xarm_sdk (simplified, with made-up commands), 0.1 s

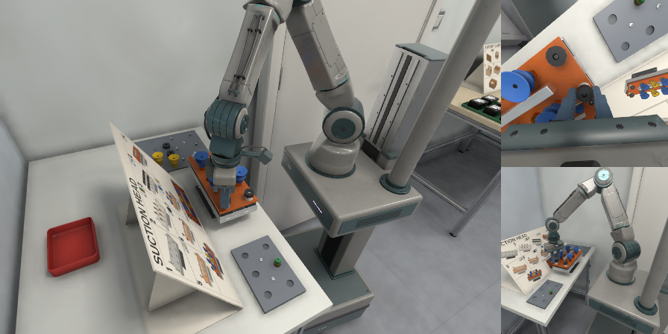R 446 111 112, 0 0 -100, 34 94 0, 25. Base. Camera 586 591 621, -30 -72 -63, -94 33 7
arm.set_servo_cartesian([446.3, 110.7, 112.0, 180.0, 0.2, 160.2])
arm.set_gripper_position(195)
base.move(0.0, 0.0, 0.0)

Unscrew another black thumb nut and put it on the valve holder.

arm.set_servo_cartesian([445.7, 111.5, 111.7, 179.9, 0.2, 171.9])
arm.set_gripper_position(0)
